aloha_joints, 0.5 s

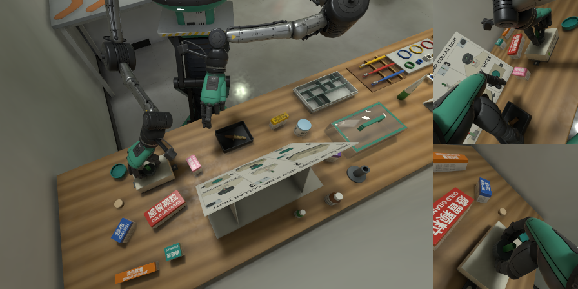R joints 30 12 -39 80 -11 -96 88, 524 -165 873, 1 -1 -100, 55 -83 1, 39, tips 15 19 124, 24 74 125, 6 73 126, -11 43 56, -22 42 51. L joints 65 46 -94 133 26 -80 82, 350 53 968, -2 1 -100, -98 19 2, 96, tips 15 13 123, 24 -106 124, 7 -106 125, -10 -40 66, -22 -39 59. Torso joints 377. Base. Camera 764 99 1517, -46 -4 -89, 0 100 -4
[1.134, 0.803, -1.632, 2.314, 0.447, -1.393, 1.429, 1.00, 0.015, 0.013, 0.123, 0.024, -0.106, 0.124, 0.007, -0.106, 0.125, -0.010, -0.040, 0.066, -0.022, -0.039, 0.059, 0.524, 0.210, -0.684, 1.397, -0.193, -1.672, 1.529, 0.40, 0.015, 0.019, 0.124, 0.024, 0.074, 0.125, 0.006, 0.073, 0.126, -0.011, 0.043, 0.056, -0.022, 0.042, 0.051, 0.377, 0.000, 0.000, 0.000]

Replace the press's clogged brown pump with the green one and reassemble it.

[1.134, 0.804, -1.633, 2.313, 0.447, -1.390, 1.428, 1.00, 0.015, 0.012, 0.123, 0.024, -0.105, 0.124, 0.007, -0.105, 0.125, -0.010, -0.040, 0.066, -0.021, -0.039, 0.059, 0.471, 0.567, -0.751, 1.627, 0.275, -1.114, 0.767, 0.52, 0.015, 0.015, 0.124, 0.024, 0.080, 0.125, 0.007, 0.080, 0.126, -0.010, 0.040, 0.064, -0.021, 0.039, 0.058, 0.377, 0.000, 0.000, 0.000]
